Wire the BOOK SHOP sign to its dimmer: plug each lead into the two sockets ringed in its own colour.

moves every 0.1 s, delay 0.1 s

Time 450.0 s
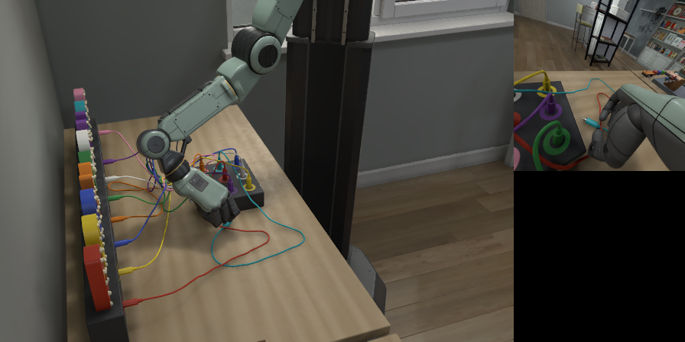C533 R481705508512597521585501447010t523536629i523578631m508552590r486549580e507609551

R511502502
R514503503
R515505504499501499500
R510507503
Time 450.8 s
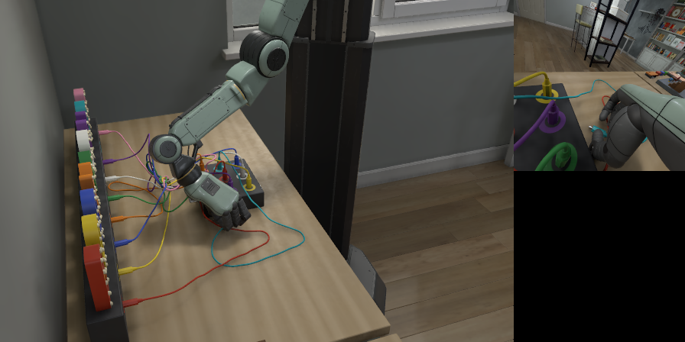C533 R488710509514597520584499446010t523536629i523578631m508552590r486549580e512612553

R500509500
R499508499
R498504497
R497501497
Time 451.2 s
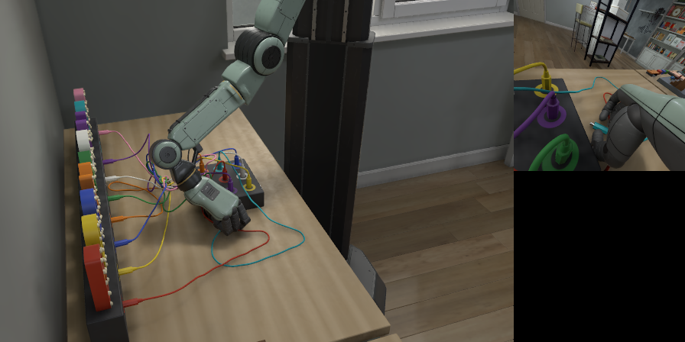C533 R487713509514597520584499446010t523536629i523578631m508552590r486549580e509610551

R496500497
R497500497
R498501498
R499502499
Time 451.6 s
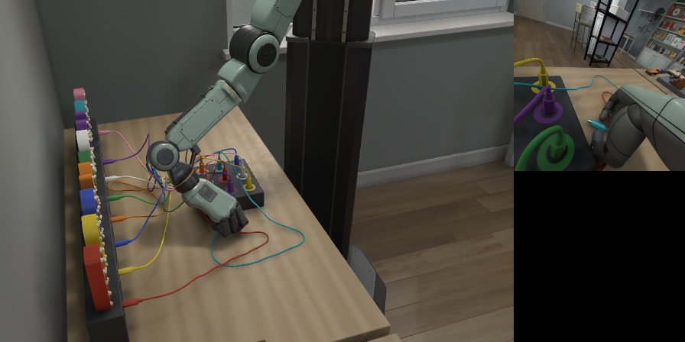C533 R486713508513597520584499446010t523536629i523578631m508552590r486549580e506608549

R499503500
Rt499500500
hold
Ri500499500
Rt498499501
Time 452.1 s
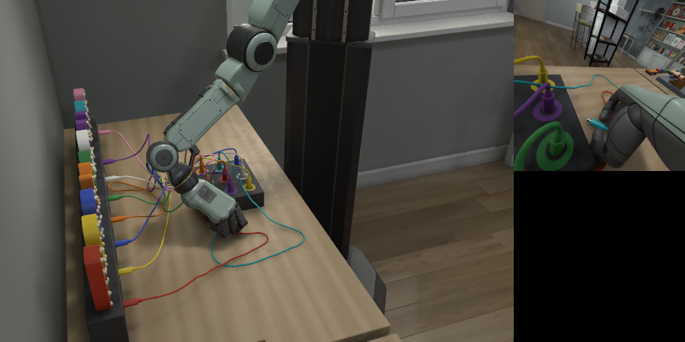C533 R486714508513597520584499446009t523536628i523578630m508552590r486549580e504606548

Rt498500501
Rt499503501i501496501
hold
R501502500t499503500i500495500
Ri500495500
Ri500495500
